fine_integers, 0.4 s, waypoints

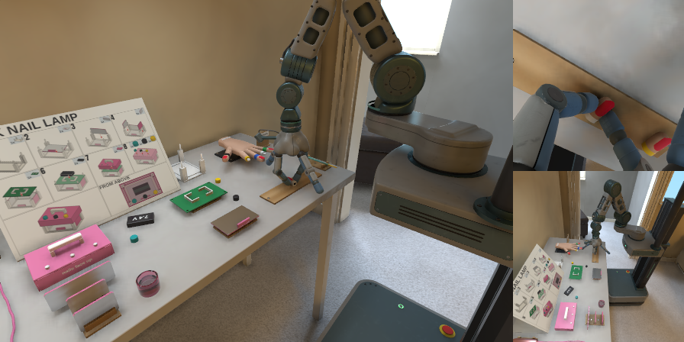R 430 73 23, -7 2 -100, -31 -95 0, 9, tips 0 -14 156, 126 0 136, 0 15 156, -126 0 136. Base. Camera -12 731 468, 59 -66 -46, -75 -66 -3
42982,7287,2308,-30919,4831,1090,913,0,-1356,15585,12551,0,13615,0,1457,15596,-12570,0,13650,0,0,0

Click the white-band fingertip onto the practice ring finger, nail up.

43426,7314,7082,-31103,3032,955,0,0,894,14226,12610,0,13557,0,-2343,12586,-12595,0,13598,-3,0,-1
